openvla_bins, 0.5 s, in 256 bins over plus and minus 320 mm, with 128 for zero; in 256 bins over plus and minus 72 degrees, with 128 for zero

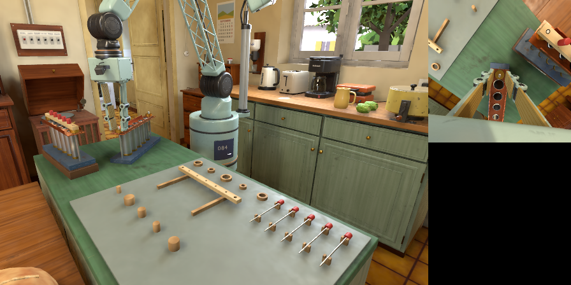R -365 -72 969, 0 94 34, -97 -9 24, 36. Base. Camera 426, 0 -94 -34

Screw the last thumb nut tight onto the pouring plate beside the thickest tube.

128 128 128 128 54 101 52 128 128 128
